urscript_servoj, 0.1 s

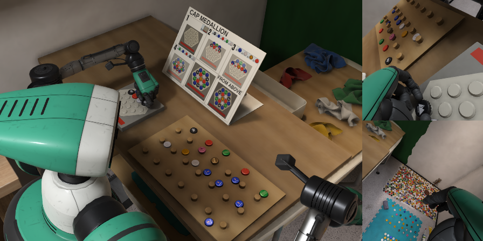R joints 34 107 13 103 106 -87 16, 409 -422 1225, 0 0 -100, 100 0 0, 96, tips 15 -12 123, 21 106 124, 4 106 125, -13 107 122, -28 104 102. L joints 71 74 -63 75 119 -88 -90, 470 421 892, 0 1 -100, -2 100 1, 12, tips 18 -27 107, 18 -65 108, 6 -44 66, -10 -41 59, -22 -41 54. Torso joints 221. Base. Camera -70 -586 1914, 41 58 -70, 82 -57 0
servoj([0.5922, 1.8608, 0.2282, 1.7903, 1.8517, -1.5200, 0.2767]) # right
rq_move(0) # right
set_thumb([0.015, -0.012, 0.123]) # right
set_index([0.021, 0.106, 0.124]) # right
set_middle([0.004, 0.106, 0.125]) # right
set_ring([-0.013, 0.107, 0.122]) # right
set_little([-0.028, 0.104, 0.102]) # right
servoj([1.2418, 1.2856, -1.0965, 1.3169, 2.0729, -1.5403, -1.5693]) # left
rq_move(222) # left
set_thumb([0.018, -0.027, 0.107]) # left
set_index([0.018, -0.065, 0.108]) # left
set_middle([0.006, -0.044, 0.066]) # left
set_ring([-0.010, -0.041, 0.059]) # left
set_little([-0.022, -0.041, 0.054]) # left
set_torso([0.221])
set_base([0.000, 0.000, 0.0000])

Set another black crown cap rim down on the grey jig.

servoj([0.5907, 1.8617, 0.2288, 1.7900, 1.8523, -1.5194, 0.2767]) # right
servoj([1.2402, 1.2856, -1.0975, 1.3196, 2.0695, -1.5357, -1.5679]) # left
rq_move(255) # left
set_thumb([0.017, -0.029, 0.105]) # left
set_index([0.019, -0.060, 0.106]) # left
set_ring([-0.010, -0.042, 0.059]) # left
set_little([-0.021, -0.040, 0.054]) # left
set_base([0.000, 0.000, -0.0001])
